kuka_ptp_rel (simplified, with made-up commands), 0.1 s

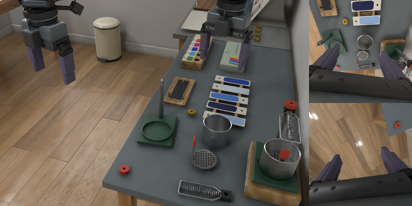R joints 23 -12 -27 76 0 -102 29, 506 19 245, 0 0 -100, 0 100 0, 94. L joints -34 -7 15 137 13 -103 -29, 215 327 244, 0 0 -100, 0 100 0, 94. Torso joints 657. Base. Camera 898 552 603, -68 -43 -59, -54 84 1

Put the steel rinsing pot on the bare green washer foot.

L: PTP_REL {A1 0.63, A2 -1.37, A3 1.26, A4 -0.77, A5 -2.32, A6 0.57, A7 0.71}
